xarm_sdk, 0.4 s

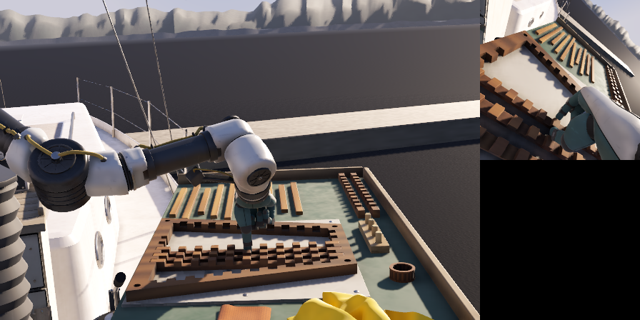R 451 -524 28, 3 4 -100, 64 77 5, 6, tips 16 33 124, 16 62 125, 6 45 63, -10 43 56, -22 41 51. Base. Camera -247 -1427 448, 59 78 -21, 79 -61 -5
arm.set_servo_cartesian([450.6, -524.3, 27.9, 177.1, 0.1, 140.2])
arm.set_gripper_position(49)
arm.move_thumb(16.2, 33.0, 123.7)
arm.move_index(16.0, 62.4, 125.1)
arm.move_middle(6.5, 44.9, 63.0)
arm.move_ring(-9.9, 42.8, 55.6)
arm.move_little(-21.7, 41.5, 51.2)
base.move(0.0, 0.0, 0.0)

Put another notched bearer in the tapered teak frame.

arm.set_servo_cartesian([450.5, -524.6, 58.8, 177.1, 0.1, 140.2])
arm.set_gripper_position(69)
arm.move_thumb(15.8, 30.8, 123.9)
arm.move_index(15.8, 62.5, 125.0)
arm.move_middle(6.5, 44.9, 64.0)
arm.move_ring(-9.9, 42.8, 56.6)
arm.move_little(-20.9, 40.6, 51.9)
